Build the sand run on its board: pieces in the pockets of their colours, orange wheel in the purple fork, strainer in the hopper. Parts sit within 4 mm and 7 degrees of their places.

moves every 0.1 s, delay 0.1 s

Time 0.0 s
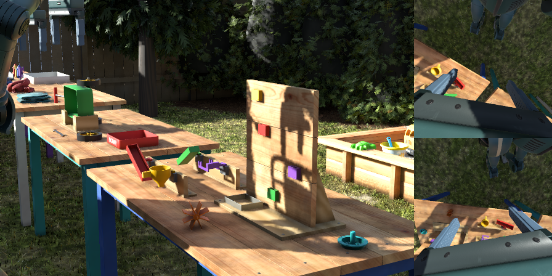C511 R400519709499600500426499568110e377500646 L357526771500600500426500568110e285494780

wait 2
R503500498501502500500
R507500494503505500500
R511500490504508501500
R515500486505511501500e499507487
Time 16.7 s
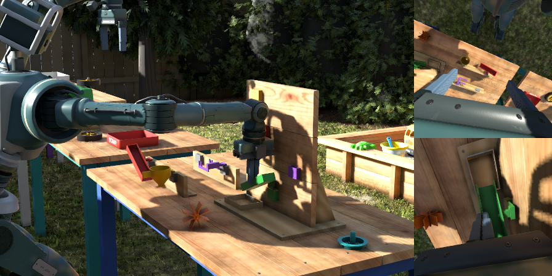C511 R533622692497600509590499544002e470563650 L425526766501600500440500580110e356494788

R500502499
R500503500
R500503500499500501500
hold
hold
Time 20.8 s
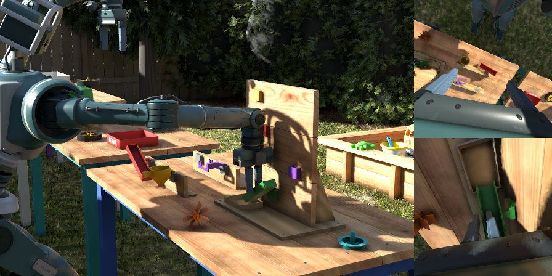C511 R535629693502600497590499544016e471563653 L425526766501600500440500580110e356494788

hold
hold
R500500499
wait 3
R499493500
R498487500500500500514
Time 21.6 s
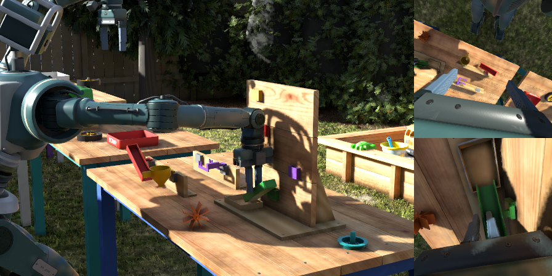C511 R535629693502600497590499544016e471563653 L425526766501600500440500580110e356494788

R497485500500501500500
R495488502501502499500
R490492508502506497500
R485496515503511495500
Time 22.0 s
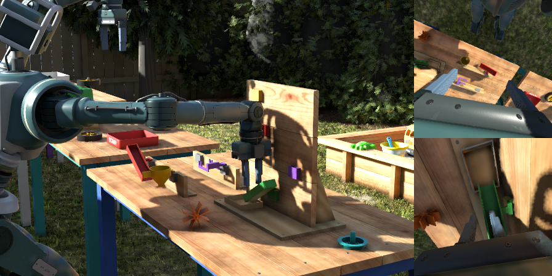C511 R533623693503600498590498543030e471561651 L425526766500600500440500580110e356494788

R480497525505516493500
R476497534508520491500
R475497540510522490500
R476498543511524491500
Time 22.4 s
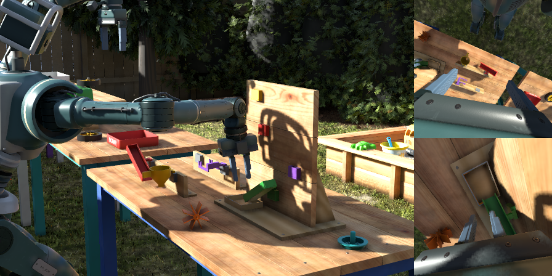C511 R525621704514599503597486521030e468561645 L425526766500600500440500580110e356494788

R477499545513524492500
R478499546514523492500e504498510
R480500546514523492500
R482500548515523492500
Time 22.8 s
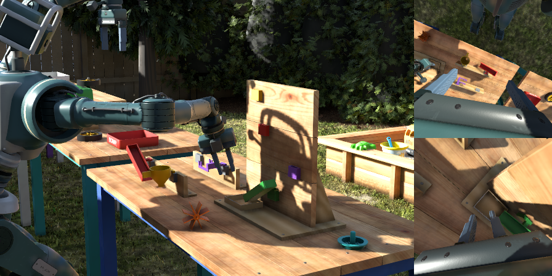C511 R515621723530595513595472483030e469561647 L425526766500600500440500580110e356494788

R483501548517523493500
R484502548518522494500
R486502549519521495500
R489503550520520495500
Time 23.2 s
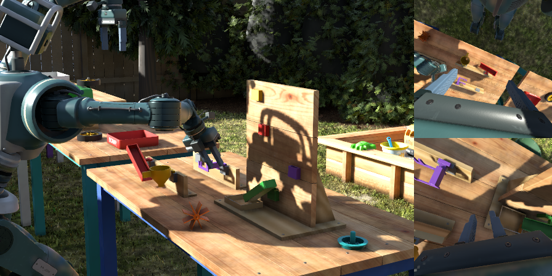C511 R507621744546586522579471446030e473563659 L425526766500600500440500580110e356494788

R491504549520520495500e504512540
R493504547520518496500e501514540
R495505542518515497500e499515535 Le500500500
R498506534515512498500
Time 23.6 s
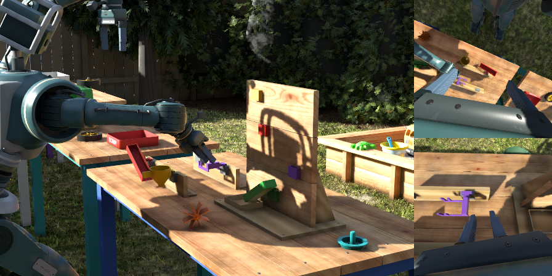C511 R503623766560575530557486419030e475569676 L425526766500600500440500580110e356493788

R501505522511508498500
R502502513507505499500
hold
R500501502501500500500
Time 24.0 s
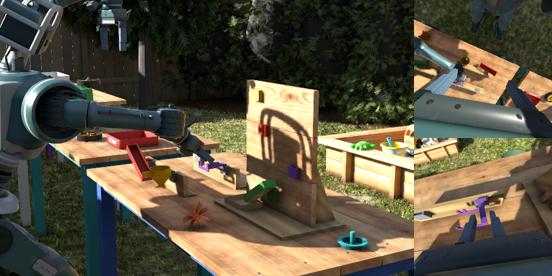C511 R503625777566568533545500411030e473574685 L425526766501600500440500580110e356494788

hold
hold
hold
hold
R504504499500500501500
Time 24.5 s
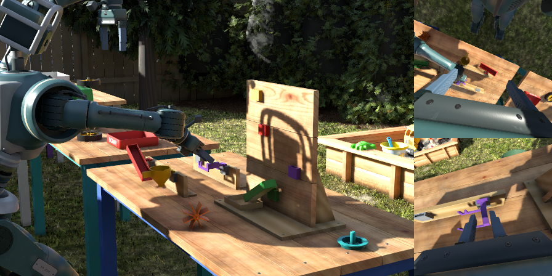C511 R503625777566567534545500411030e473574685 L425526766501600500440500580110e356494788

R508508499500500502500
R510511501499499502500
R509510503
R508509504
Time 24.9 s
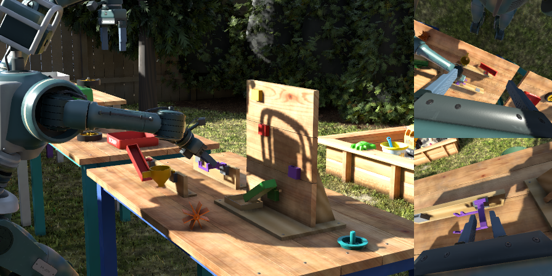C511 R506628777564569534545501411030e473575685 L425526766501600500440500580110e356494788

R507508504
hold
hold
R500500500
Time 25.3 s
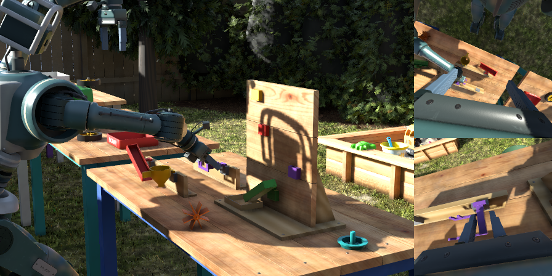C511 R508631779564569534546501411030e473577687 L425526766501600500440500580110e356494788

R501500500500500500470
hold
hold
hold
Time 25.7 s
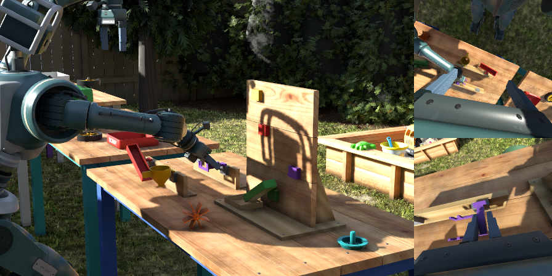C511 R508631779564569534546501411015e473577687 L425526766501600500440500580110e356494788

R500500498500501500500
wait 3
R500495498
R500490498
R500484498
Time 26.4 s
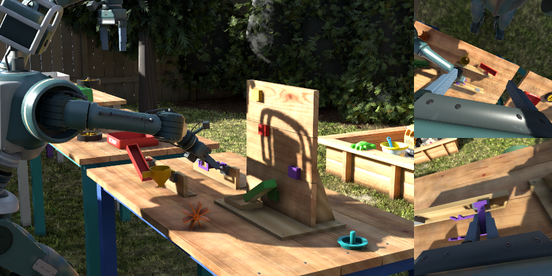C511 R508631779564569534546501411013e473577687 L425526766500600500440500580110e356494788

R500483498
R500484495
R501486491
R502488483e503489484
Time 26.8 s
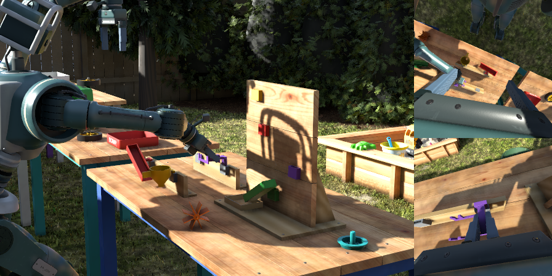C511 R508624778564569533545501411013e473574686 L425526766501600500440500580110e356494788

R504489473499500500500e503490474
R507489460498500499500e501493461
R508488451498500499500e499492453 Le500500500
R509488446498500499500e495491447
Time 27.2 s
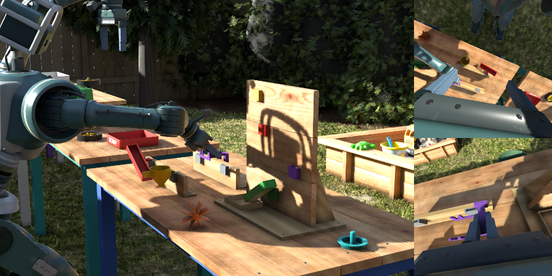C511 R510619766565569532545499411013e474570674 L425526766500600500440500580110e356493788

R511489445e491492448
R512488444498500500500e487490449
R512489444498500500500
R513488445498500499500
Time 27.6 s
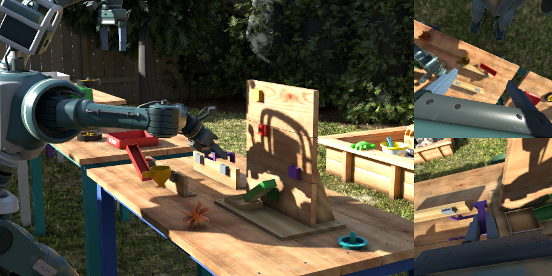C511 R515613742565569531546497411013e471566651 L425526766500600500440500580110e356494788

R514488445498500499500
R515489445498500499500
R516489445498500499500
R517489446
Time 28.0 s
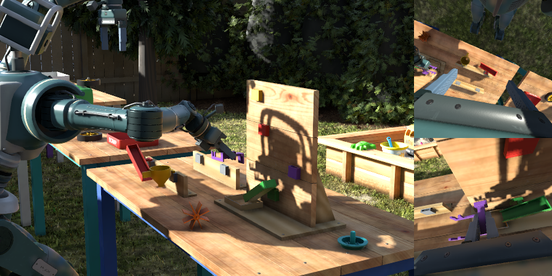C511 R521608718566569529546494411013e460564631 L425526766500600500440500580110e356494788

R519489446498501500500
R521489447498501499500
R521489448498500499500
R522489448498500499500
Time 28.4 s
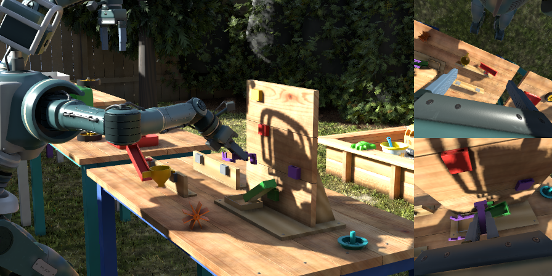C511 R529603694567569527545491411013e448564618 L425526766501600500440500580110e356494788

R523489450
R522490457499500500500
R518492466498500500500
R513494477
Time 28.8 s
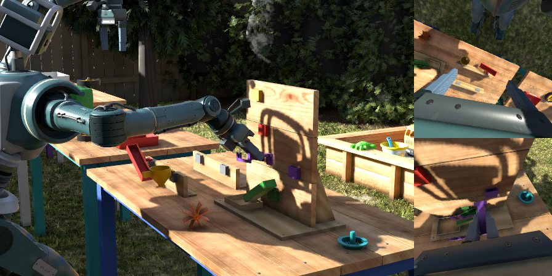C511 R539598672567569526545489411013e442563613 L425526766501600500440500580110e356494788

R508497486
R504499493
hold
hold
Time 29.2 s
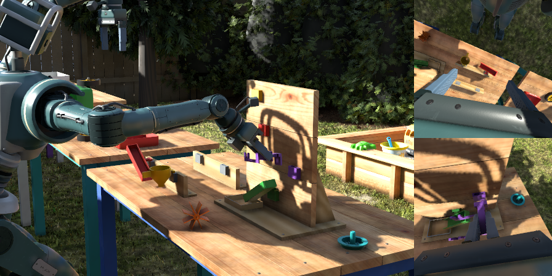C511 R543596665568569525545488412013e441563612 L425526766501600500440500580110e356494788

hold
hold
R506500504500500499500
R512500507
R514501509500499499500
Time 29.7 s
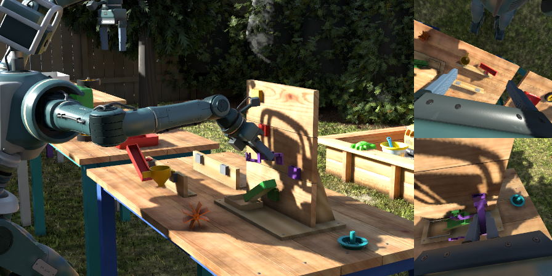C511 R544596666568569525545487412013e442563613 L425526766501600500440500580110e356494788

R514501508
R512500507501500499500
R510500506
R508501505500500499500
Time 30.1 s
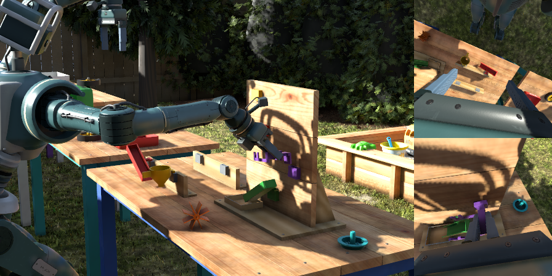C511 R550597669569568526545488412013e447563617 L425526766501600500440500580110e356494788

R508503505
R506505503
R504506502
R503506502
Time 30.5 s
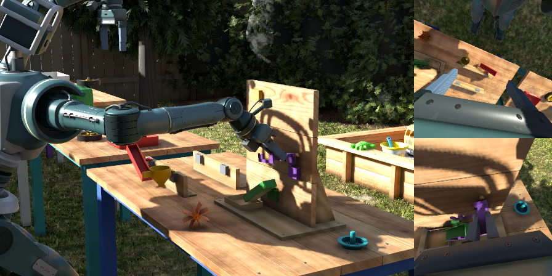C511 R553598671569567526545487412013e450563619 L425526766501600500440500580110e356494788

R502505501
R501503500
hold
hold
hold
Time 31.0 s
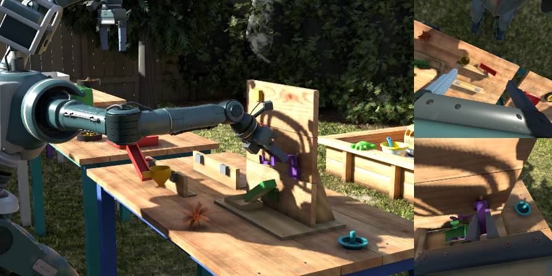C511 R554600672570567526545487412013e450564620 L425526766501600500440500580110e356494788

R501502500
R502502501
R503502501
R503502501
R502501501
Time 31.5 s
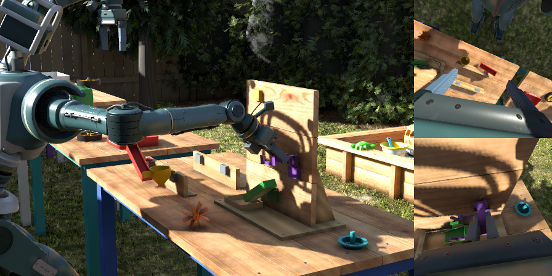C511 R555600672569567526545487412013e451564620 L425526766501600500440500580110e356494788

R501500502
R501500502501500500500
R500501503502499500500
R499502503503499501500
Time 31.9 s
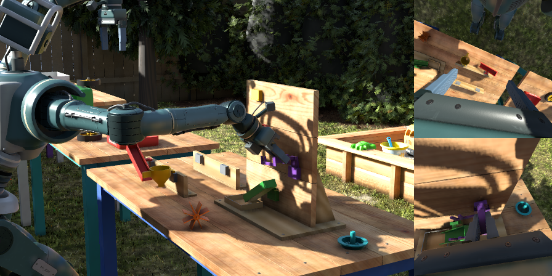C511 R555600672569568526545488412013e452564621 L425526766501600500440500580110e356494788

R499503503504500501500
R500503501505500502500
R500505501505499502500
R500505500504499502500
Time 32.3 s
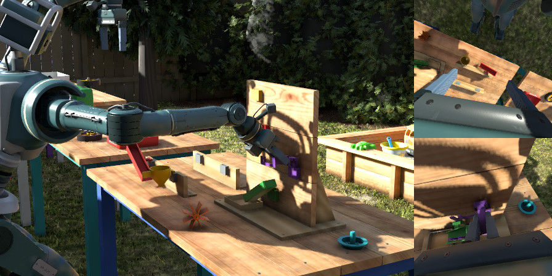C511 R555602672567567530546494411013e451564621 L425526766501600500440500580110e356494788

R500506500503499502500
R500506501
R500506501501500501500
R500505501
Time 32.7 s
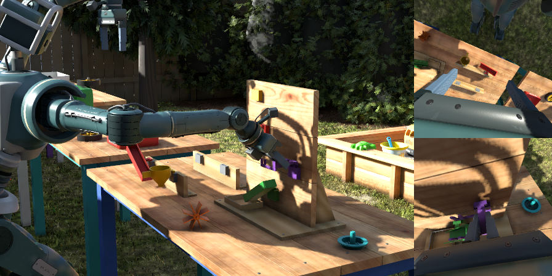C511 R555604672566568533546498411013e451564621 L425526766501600500440500580110e356494788

R500505501
R500505501
R500505501
R500503501
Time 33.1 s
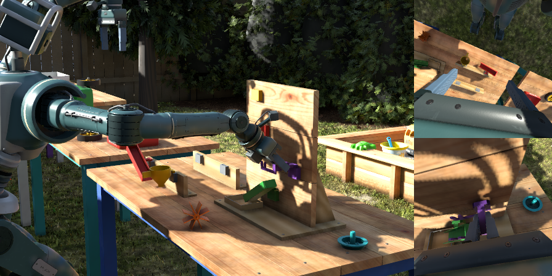C511 R555606672566568533546499411013e451564621 L425526766501600500440500580110e356494788

hold
hold
R500500500500500500500
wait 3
R500500500500500500515
hold
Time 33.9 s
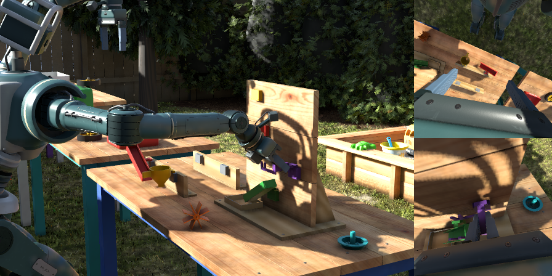C511 R555606672566567533545499411013e451564621 L425526766501600500440500580110e356494788

hold
hold
hold
hold
R495496498
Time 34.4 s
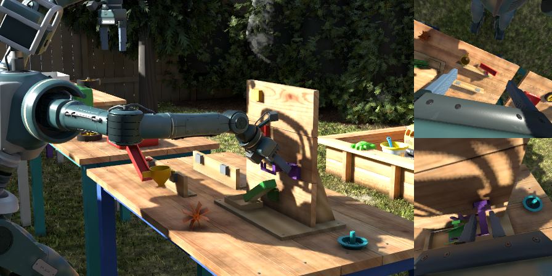C511 R555606672566567533546499411028e451564621 L425526766501600500440500580110e356494788

R490491495500499500494
R487488494
R487489496
R486492504497498501500
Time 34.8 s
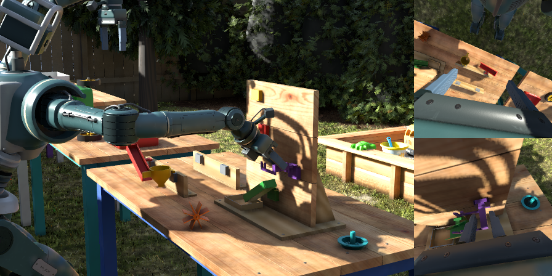C511 R551603670566567534546499411028e448564618 L425526766501600500440500580110e356494788

R484496515495496501500
R477499528492494501500
R468501546491490503500
R456501564490486505500
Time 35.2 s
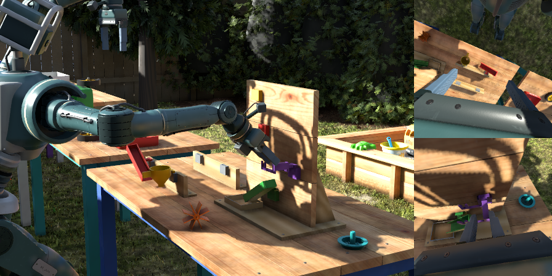C511 R546601671566570528548491413028e446563616 L426526765500600501440500580110e356494788

R462503551488488503500
R463506546489487503500
R463505545488487503500
R462504546488488503500
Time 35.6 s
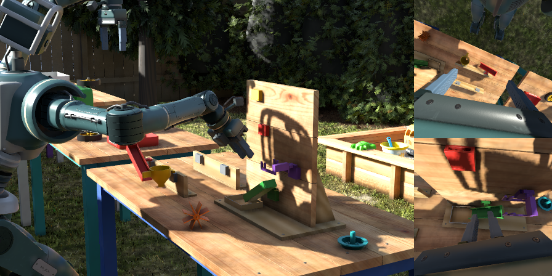C511 R528602696556578528565480426022e452564621 L425526766500600500440500580110e356494788

R463505546489488503500e522498526 Le499500500
R463506545489487504500
R462506545489486504500
R461507544490486504500
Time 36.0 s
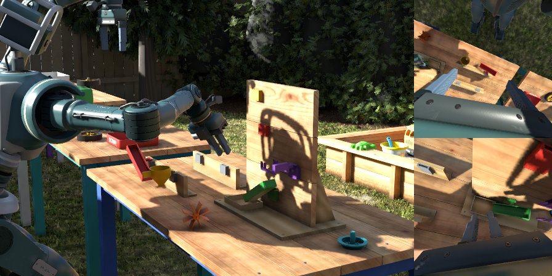C511 R512604716547585524578472444022e461564633 L425526766501600500440500580110e356494788

R461507543490487504500
R461507543490487504500
R461508544491486504500e517498547
R461508543492486504500e513497549
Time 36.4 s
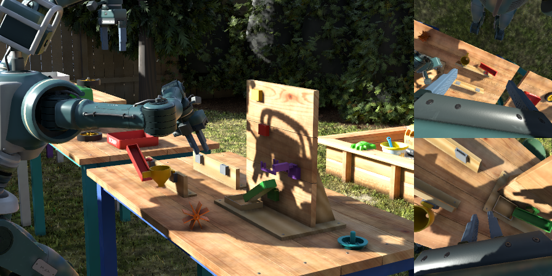C511 R494607736537591518589470467022e470564651 L425526766500600500440500580110e356494788

R461508542492486504500e510498551
R460509542492485505500e506500553
R460509543492485505500e502501554
R460509542493485505500e498501554
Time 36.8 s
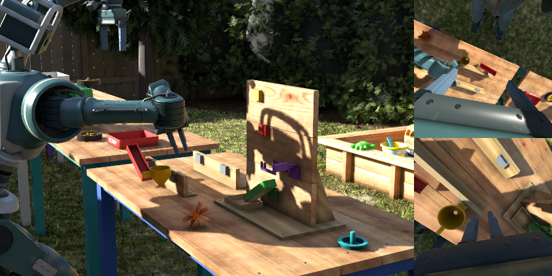C511 R477611755527595514596474491022e475563673 L425526766501600500440500580110e356493788

R459509541493485505500e494501552
R459510541493485506500e489503553
R459511541494485506500e485503552
R458512540495485506500e482505548
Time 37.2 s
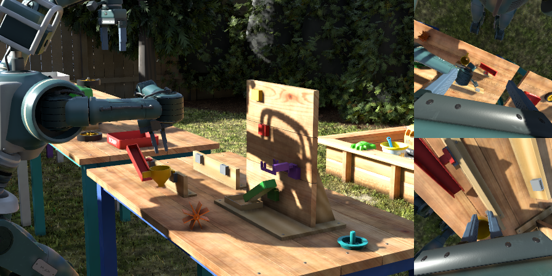C511 R459615773517598508597482516022e472564697 L425526766500600500440500580110e356494788

R459511538496485506500e479508545
R465511533496487505500
R471510527497489504500
R480508518498492503500
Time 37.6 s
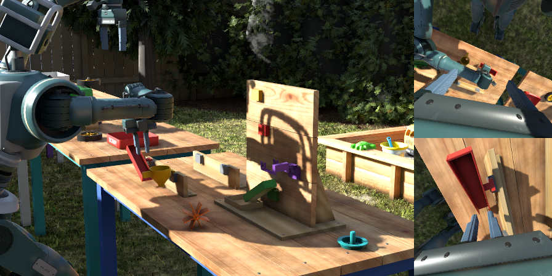C511 R441620789507600502592493538022e463567717 L425526766501600500440500580110e356493788

R489506510500496502500
R495504504500498501500
hold
hold
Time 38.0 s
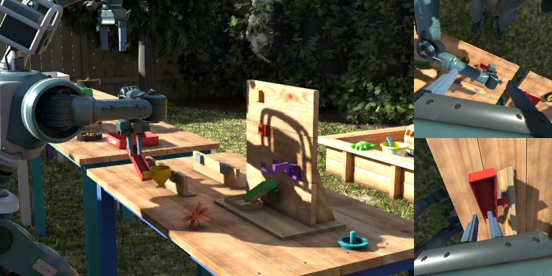C511 R435623795504600501589496545022e458568724 L425526766500600500440500580110e356493788

hold
hold
hold
R500505502501500501500
R499511504501500502500
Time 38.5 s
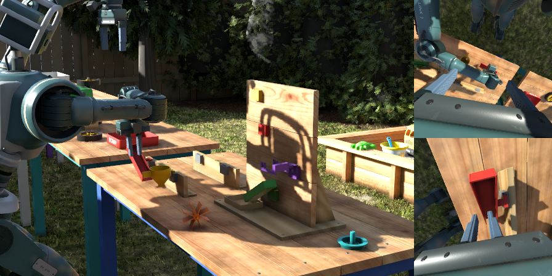C511 R435623795503600501589496546022e458568724 L425526766501600500440500580110e356493788

R499514503500500502500
R499515502
R500514500
R500511500
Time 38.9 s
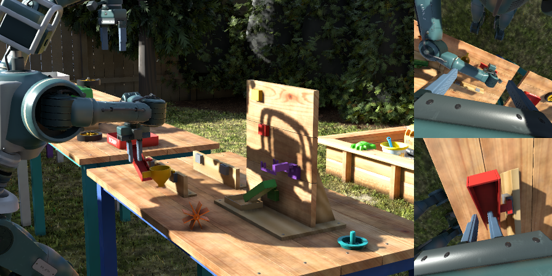C511 R435629796501600501589498546022e458571724 L425526766501600500440500580110e356493788

hold
R500502500
R500500500500500501478
hold
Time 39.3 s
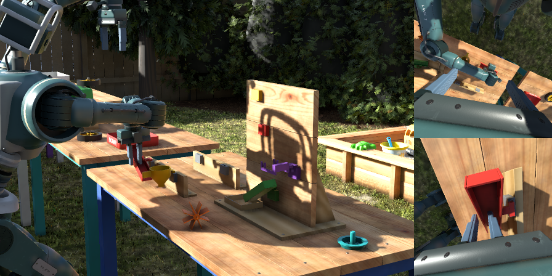C511 R435632796501600502589498546022e458573724 L425526766501600500440500580110e356493788

hold
hold
hold
hold
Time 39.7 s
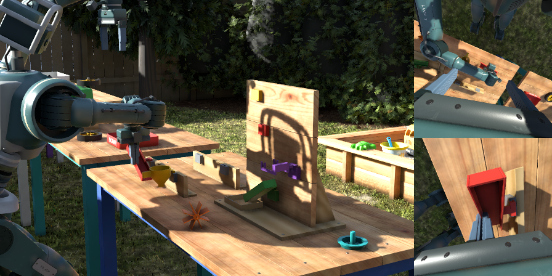C511 R434631796500600501589499546002e458573724 L425526766501600500440500580110e356493788

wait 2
R502496501
R502490501
R502484501
R502481500
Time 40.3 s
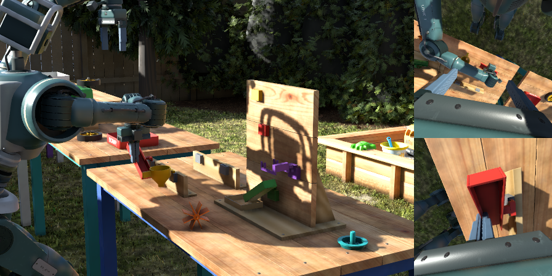C511 R435629796500600501589500546002e458572724 L425526766501600500440500580110e356493788

R504480498
R509478495502501499500
R516475488502501500500
R524472481502500501500
